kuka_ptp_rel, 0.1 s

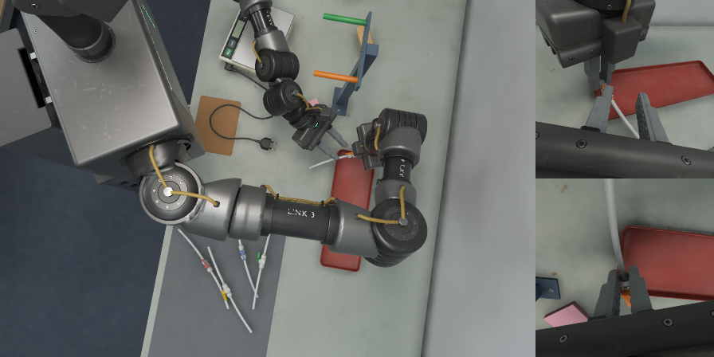R joints 88 36 -112 96 -68 -2 -18, 507 -283 57, -4 1 -100, -20 -98 0, 13. L joints 53 -4 -95 93 -5 -50 -113, 442 -256 104, 47 -73 -50, -84 -55 0, 30. Torso joints 796. Base. Camera 196 -361 1175, 4 9 -99, 93 -37 1

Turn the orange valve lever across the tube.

R: GRIP(0.0)
